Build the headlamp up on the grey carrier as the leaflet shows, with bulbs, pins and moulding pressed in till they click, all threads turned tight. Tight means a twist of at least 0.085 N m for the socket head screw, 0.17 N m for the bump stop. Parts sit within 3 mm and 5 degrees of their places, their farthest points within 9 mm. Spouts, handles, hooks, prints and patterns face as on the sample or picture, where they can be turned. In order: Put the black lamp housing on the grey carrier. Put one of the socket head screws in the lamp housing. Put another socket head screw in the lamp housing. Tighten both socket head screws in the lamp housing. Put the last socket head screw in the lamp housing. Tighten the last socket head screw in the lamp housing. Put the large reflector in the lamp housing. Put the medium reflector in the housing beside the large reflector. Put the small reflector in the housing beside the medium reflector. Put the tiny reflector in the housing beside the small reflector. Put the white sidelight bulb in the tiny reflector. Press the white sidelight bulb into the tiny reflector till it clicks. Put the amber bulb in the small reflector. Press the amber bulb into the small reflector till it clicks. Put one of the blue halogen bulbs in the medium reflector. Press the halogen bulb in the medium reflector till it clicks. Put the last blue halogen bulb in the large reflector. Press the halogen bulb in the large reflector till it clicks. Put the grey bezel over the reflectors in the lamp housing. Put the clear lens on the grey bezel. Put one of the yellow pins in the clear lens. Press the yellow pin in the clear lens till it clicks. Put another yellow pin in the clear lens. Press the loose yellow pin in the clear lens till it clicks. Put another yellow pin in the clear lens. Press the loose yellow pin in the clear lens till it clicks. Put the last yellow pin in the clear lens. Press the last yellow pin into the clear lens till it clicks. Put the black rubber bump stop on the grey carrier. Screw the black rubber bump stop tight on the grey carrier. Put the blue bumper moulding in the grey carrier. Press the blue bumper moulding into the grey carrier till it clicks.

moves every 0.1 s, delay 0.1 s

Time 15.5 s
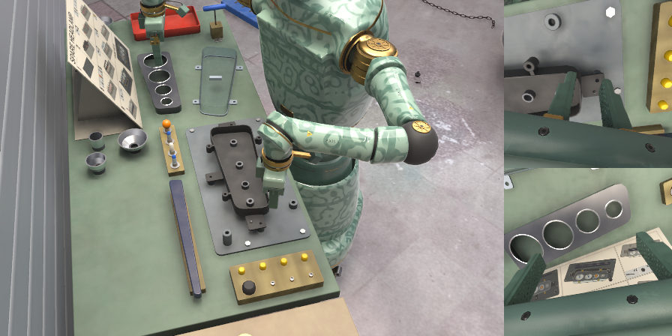C546 R431733591501600500508500400110e428687662 L513749460498600501486500401030e586701462

L529501442
L528503442499500499500
L527509443
L522516453
L514522471
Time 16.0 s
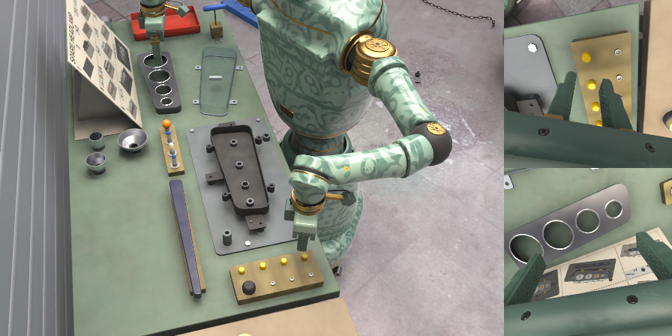C546 R431733591501600500508500400110e428687662 L528751431499600501486501401030e593703463

L507520487
L502511496
hold
hold
hold
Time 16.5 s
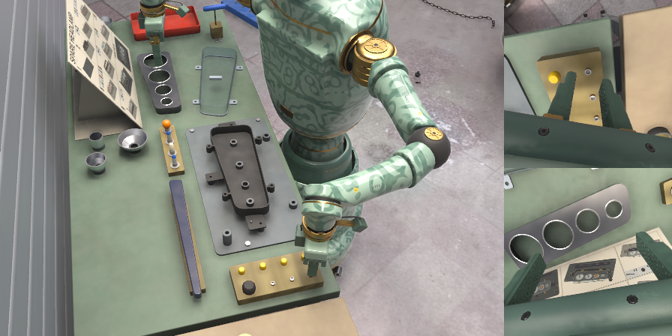C546 R431733591501600500508500400110e428687662 L532758423499600500486500401030e593706463

hold
hold
L499499500
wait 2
L500500501
hold
L501502500500500500495
